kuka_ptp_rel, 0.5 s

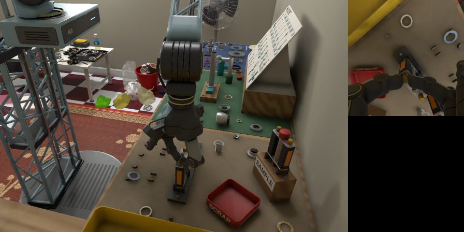R joints -5 73 -61 102 78 59 138, 590 -397 884, 0 0 -100, -68 74 0, 7, tips 0 -17 158, 30 103 173, 0 14 160, -30 95 176. Torso joints 621. Base. Camera 634 -916 1359, -10 84 -54, 99 12 0

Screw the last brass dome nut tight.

PTP_REL {A1 1.92, A2 -2.77, A3 3.35, A4 -0.14, A5 -3.17, A6 -3.19, A7 -44.34}
GRIP(13.6)
SET_thumb({thumb_x 0.0, thumb_y -2.3, thumb_z 0.1})
SET_index({index_x 0.0, index_y 10.4, index_z -7.1})
SET_middle({middle_x 0.0, middle_y 2.3, middle_z 0.0})
SET_ring({ring_x 0.0, ring_y 14.3, ring_z -7.2})
